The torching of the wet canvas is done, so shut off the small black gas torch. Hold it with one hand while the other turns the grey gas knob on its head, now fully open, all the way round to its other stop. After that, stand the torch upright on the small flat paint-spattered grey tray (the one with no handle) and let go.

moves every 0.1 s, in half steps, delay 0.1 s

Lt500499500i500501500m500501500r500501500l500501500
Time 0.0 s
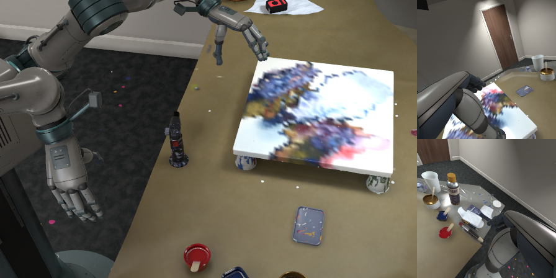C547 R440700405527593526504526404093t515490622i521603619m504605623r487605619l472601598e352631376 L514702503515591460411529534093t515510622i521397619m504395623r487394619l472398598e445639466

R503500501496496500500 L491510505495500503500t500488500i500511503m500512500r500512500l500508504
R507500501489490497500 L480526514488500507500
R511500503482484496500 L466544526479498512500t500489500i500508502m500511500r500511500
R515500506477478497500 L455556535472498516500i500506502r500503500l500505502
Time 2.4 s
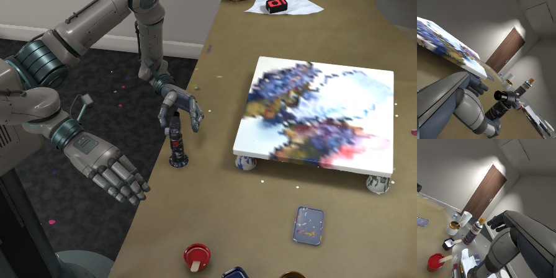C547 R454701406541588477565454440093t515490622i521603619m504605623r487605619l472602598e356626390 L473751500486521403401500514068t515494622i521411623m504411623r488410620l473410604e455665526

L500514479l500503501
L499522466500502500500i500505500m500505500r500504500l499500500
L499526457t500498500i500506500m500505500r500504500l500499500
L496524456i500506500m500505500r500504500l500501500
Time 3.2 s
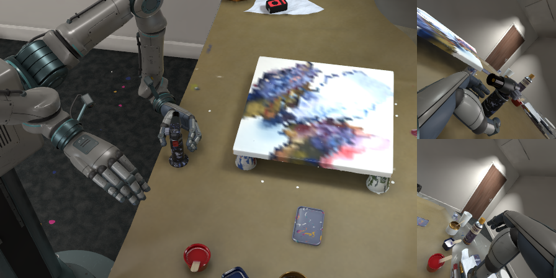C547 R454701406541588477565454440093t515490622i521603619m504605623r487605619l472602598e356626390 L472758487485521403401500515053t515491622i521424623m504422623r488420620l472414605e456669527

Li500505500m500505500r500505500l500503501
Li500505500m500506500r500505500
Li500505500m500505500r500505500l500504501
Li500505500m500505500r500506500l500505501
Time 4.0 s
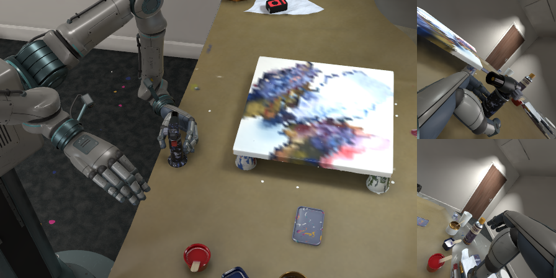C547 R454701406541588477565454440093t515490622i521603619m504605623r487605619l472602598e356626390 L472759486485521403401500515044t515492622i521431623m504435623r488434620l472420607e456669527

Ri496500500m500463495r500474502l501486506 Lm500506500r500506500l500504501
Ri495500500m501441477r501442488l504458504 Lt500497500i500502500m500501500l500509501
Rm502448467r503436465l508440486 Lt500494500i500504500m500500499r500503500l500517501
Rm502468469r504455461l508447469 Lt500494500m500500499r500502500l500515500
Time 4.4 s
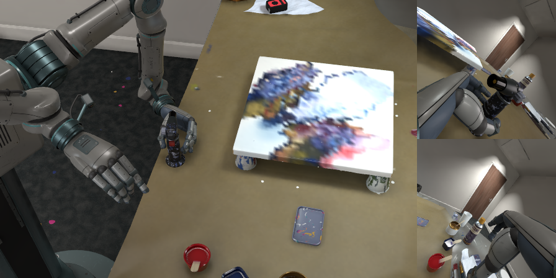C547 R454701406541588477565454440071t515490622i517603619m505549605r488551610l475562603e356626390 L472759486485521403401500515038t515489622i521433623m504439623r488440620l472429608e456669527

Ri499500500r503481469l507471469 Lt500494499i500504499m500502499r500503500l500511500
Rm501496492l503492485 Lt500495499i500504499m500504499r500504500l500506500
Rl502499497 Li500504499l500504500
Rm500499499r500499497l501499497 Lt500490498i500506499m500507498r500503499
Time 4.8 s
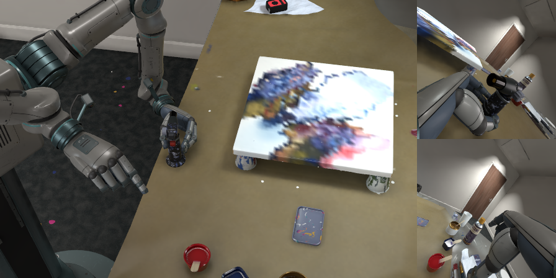C547 R454701406541588477565454440065t515490622i516603619m506537587r491532581l481533574e356626390 L471759486485521403401500515032t515485622i521437622m504439623r488442620l472441608e456669527

Lt501475494i499512497m500511497r500506498
Rl501499497 Lt503461486i499519494m501514494r501508497
Li499519494m501515494
Rl501500499 Lt503458484i500522492m501518493l500504499
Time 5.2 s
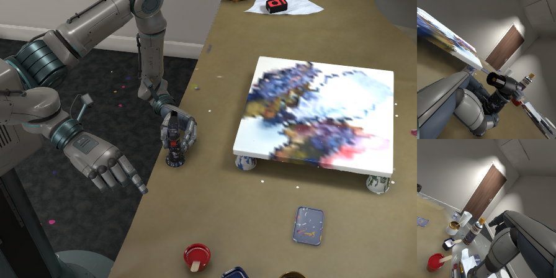C547 R454701406541588477565454440065t515490622i516603619m506536587r491531578l481532572e356626390 L472759486485521403401500515028t516483622i520440622m504441623r487443620l472442608e456669527

R500500500 Lt502459484i500523492
Lt501459484m501518492
hold
R503500501497496499500t500511500i499491503 L497498499
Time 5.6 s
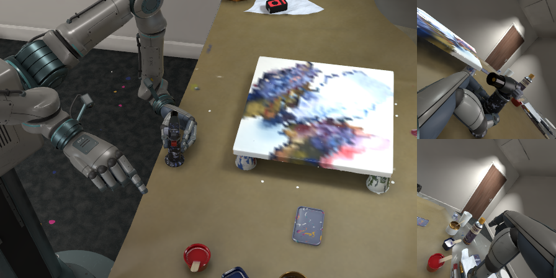C547 R454701406541588477565454440065t515490622i516603619m506536587r491531578l481532571e356626390 L472758486486521403401501515027t516484623i517441622m500443624r488446619l472446607e456669527

R507500501490490499500t500512500i499489503 L498486501t502457483i503520493r500503499
R510502501484486495500t500511500i500489503 L501470497
R513502502478480494500t500508496i500491497 L507456487
R514502501476474495500t500511488i500488487e505502502 L511452475499500503500t500457483i504521493m505516492r500501500
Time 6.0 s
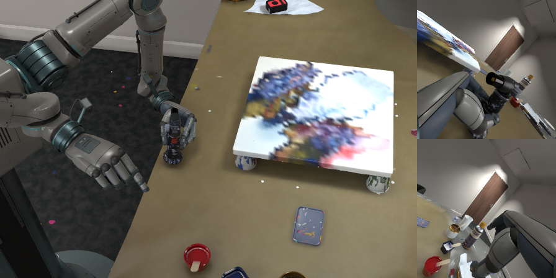C547 R456701406546584472570446453045t515503621i515590622m506536587r491531578l481532571e356626392 L472753485485521403401500515027t517484623i516441622m500443624r487447619l472446607e456663523

R514502501474474494500t500510487i501488483e508508486 L515456466
R514502501474474494500t501510488i502490486e509508488 L520466459500500504500e496462468
R515504503474474494500t502512492i502490494 L525474454500500504500t499457483r501502499
R515504503474474494500t501512495i501491499 L524480452499500503500
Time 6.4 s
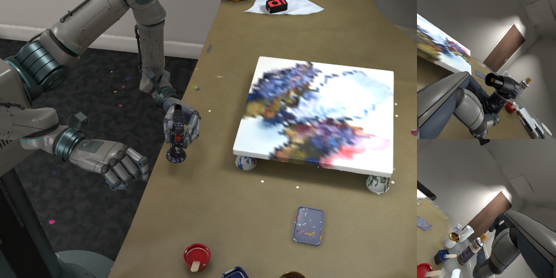C547 R459701406553577466574438475027t516515608i516578606m506536587r491531578l481532571e357627390 L475745478485521403401498515027t516484623i516441622m503443624r487446619l472446607e456656517

R515502503474474494500t500506498i501495498m500500499r500500498l501500499 L523484451500500504500
R514502501474474494500t500502499i500497500m500501500r500500499l501500500 L524484450500500504500
R515502498475476493500t501504499i501494498m500500499r500500499l501500499 L524484450500500504500
R516504500475474493500t501512496i502487495m500498496r500499496l501500497 L523484451500500504500
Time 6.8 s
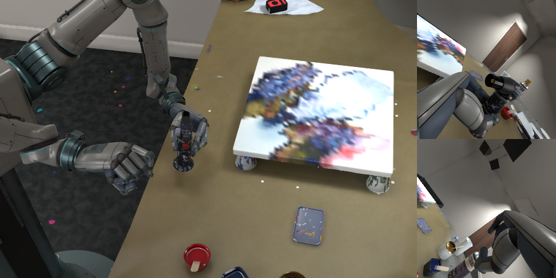C547 R463701406563568463574433503015t517524605i517571605m506537586r491531578l482532570e359627391 L480742467484521403401495515028t515484623i517441622m503442624r488445619l472446607e456651510

R515504503474474494500t500500499i500499500m500500501r500500501l501500501 L524484452t499457483i503521492m502518491
R514502501474474494500t500498500i499505502r500500501 L525484451499500503500
R516502500474474494500l500501502 L524484450500500504500
R515502498475474493500t500498501 L524484450500498504500i497516494m501520490
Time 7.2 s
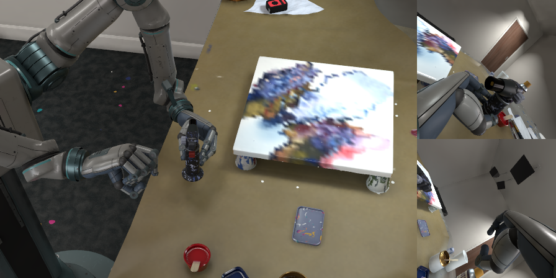C547 R467701407573557463568433531010t517527603i518568605m506536587r491531578l482532570e360628391 L486739456483520403402492515028t512484622i525442622m504441625r488443620l472446607e456648502

R515502498475474493500e508512477 L523484451500498504500t504457483i495514495r500506498
R516502500474474494500e507514475 L523484451500500504500
R514502501474476494500 L525484451500500504500t506458483i496515494e493488472
R515502498474476494500 L525484451t507458483i498517494m498521489
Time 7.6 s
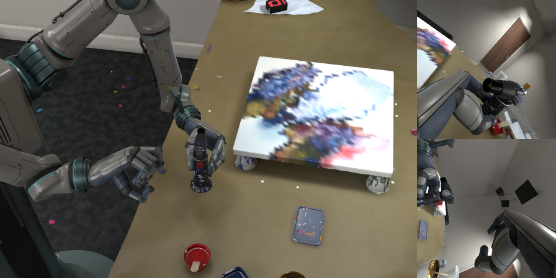C547 R471702407582547468557439556013t517526604i517570605m506537587r491531578l481533570e362630387 L491736445483520403402488515028t510484622i522442622m507441625r487442620l472446607e455645494

R516502500474474494500 L525484451499500503500
R515502498475474493500 L523484451500500504500
R515502498475474496500 L524484450500498504500i497520493m502522488
R517502497475474496500 L523484451500498504500
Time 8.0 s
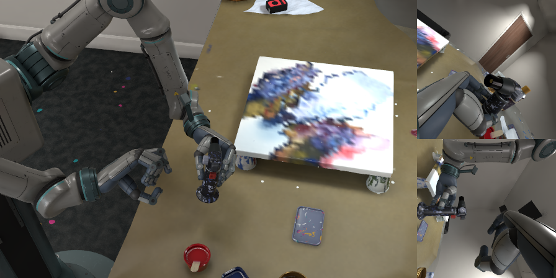C547 R475702407590537477540452578013t517526604i517570605m506537587r491531578l481533570e364634382 L497732432482519403402485515028t514483622i522440622m503441625r487444620l472446607e453642485

R516502500475474493500 L524484452500500504500
R516502500475474493500 L524484450500500504500t504458483i502522492r501502499
R517500497474474494500 L524484450500500504500
R524502498474474494500 L523484451t502458483r500500501
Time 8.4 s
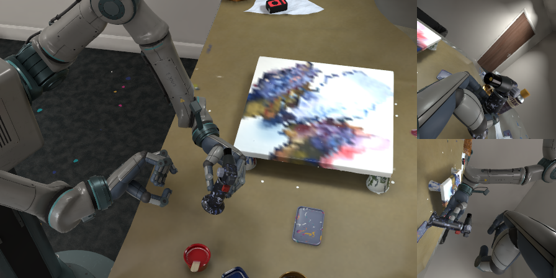C547 R478702407594530486524466591013t517526604i517570605m506537587r491531578l481533570e366636379 L501729423482518403403482515027t516484622i516440622m502443624r488446619l472446607e451641480

R537506500474474494500 L524484452499498503500
R550512499479478496500 L523484455500498504500
R564516499487488498500 L520488459500500504500t500458483i504523491r500502499
R563516501 L516490468
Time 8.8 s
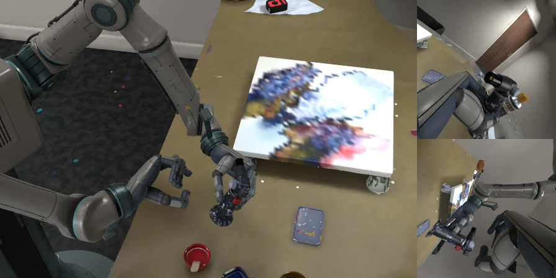C547 R488703406597526498507482598013t517526604i517570605m506537587r491531578l481533570e371641378 L506726413482518403403479514027t516484622i516440622m502443624r487446620l472446607e450641474

R551514501 L511492475501500502500
R531508501500500500500 L507494487
R512502500 L502496495
Lt499458483i503523492m504521488r500501500
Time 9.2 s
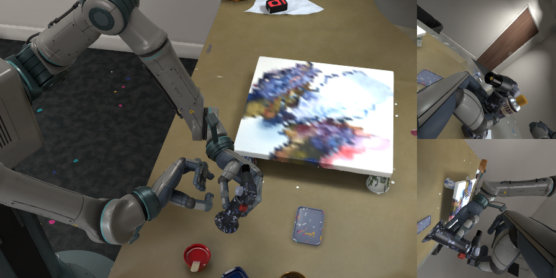C547 R497706407597526499506483598013t517526604i517570605m506537587r491531578l481533570e380648381 L508725408481518403404478514027t516484622i517440622m502443624r487446619l472446607e449641471

hold
hold
R514496492499498507500 Li501522492r500503499
R529492486502496515500
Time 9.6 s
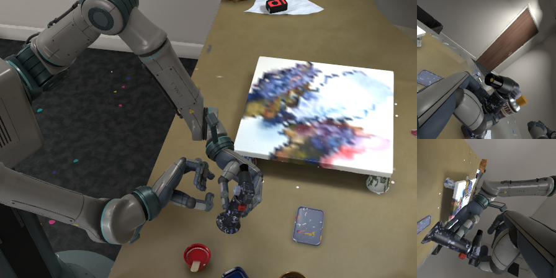C547 R498706406596528499506483598013t517526604i517570605m506537587r491531578l481533570e381648382 L508725408481518403404478514028t514484622i521440622m503442624r487444620l472446607e449641471

R540492485504496519500 Li499519493r501504499
R540496485502498520500 Li493513495r501505498
R534502490501498513500e523526512
R524506498e515528494 Lt506458483i496516494m502523487r501507497
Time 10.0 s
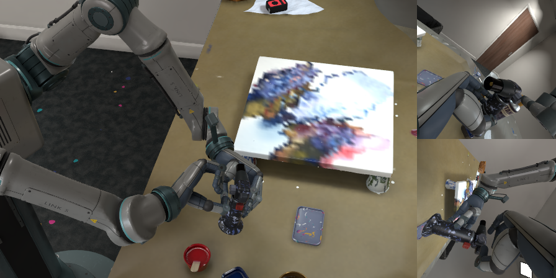C547 R506705403592540502506483598013t517526604i517570605m506537587r491531578l481533570e386653387 L508725408482518403404478514028t511484622i522440622m503441625r486443621l472446607e449641471

R515504498e508522491 Li498518494
R509504500e505514493
R505502502 Li498520493r501505498
R503500501
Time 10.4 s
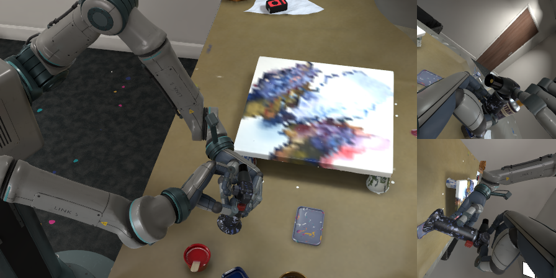C547 R509706403592540502506482598013t517526604i517570605m506537587r491531578l481533570e387656386 L508725408481518403404478514028t513484622i522440622m504441625r486444620l472446607e449641471

hold
hold
R492502502499504489500t500502500i500499500
R487504505495508480500t500505499i501495499m500499498r500500499l501500500 Lt504458484r501504499
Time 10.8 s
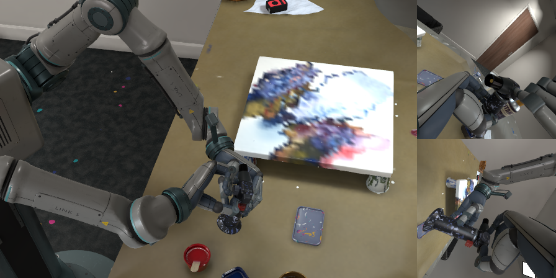C547 R508706403593537501506483598012t517526604i517570605m506537587r491531578l481533570e387656385 L508725408481518403404478514028t513484622i521440622m504441625r486444620l472446607e449641471

R490502503496506484500t501510497i502490496m500498496r500499496l501499497
R497500502499502494500t500501500i500498500m499500500r500500499l501500501
R503500501t500503499i500496499m500500499r500500499l501500500
R505502502t500496501i499504502m500501502r500501502l500501502
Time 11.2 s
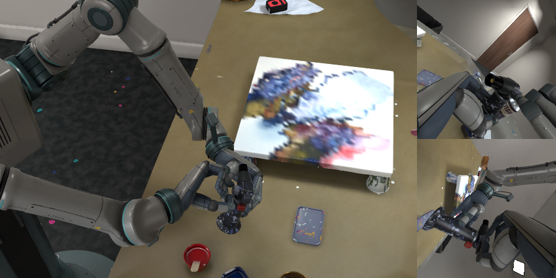C547 R507706403595530497508484598003t518531603i518564604m506535585r491531577l482532569e385656382 L508725408481518403404478514028t514484622i521440622m504442624r487444620l472446607e449641471

R507502501r500500501
R507502501t500497501l500500501
R504502500i500502501 Lt504458483m501524486r501504499
hold
